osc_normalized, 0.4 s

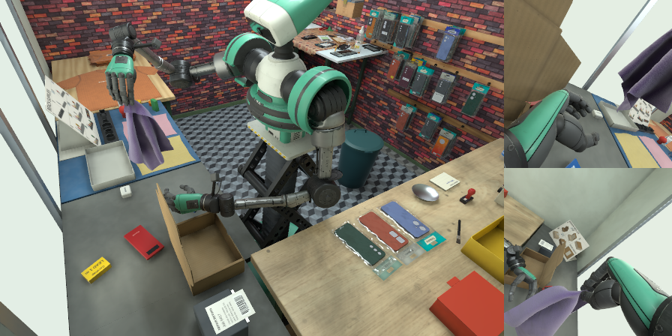R 494 -132 454, 18 26 -95, 31 90 30, 0, tips 13 37 125, 20 49 125, 4 49 125, -12 47 122, -28 49 110. L 437 -34 128, 6 -97 -25, -100 -3 -9, 40, tips 15 -19 124, 21 -74 126, 4 -74 125, -12 -75 122, -27 -77 109. Base. Camera 625 765 869, -42 -65 -63, -84 53 2

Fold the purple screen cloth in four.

[0.000, 0.000, 0.000, 0.000, 0.000, 0.000, 1.00, 0.000, 0.000, 0.000, 0.000, 0.000, 0.000, 0.000, 0.000, 0.000, 0.000, 0.000, 0.000, 0.000, 0.000, 0.000, 0.000, 0.000, 0.000, 0.000, 0.000, 0.000, 0.17, 0.000, 0.000, 0.000, 0.000, 0.000, 0.000, 0.000, 0.000, 0.000, 0.000, 0.000, 0.000, 0.000, 0.000, 0.000, 0.000, 0.000, 0.000]
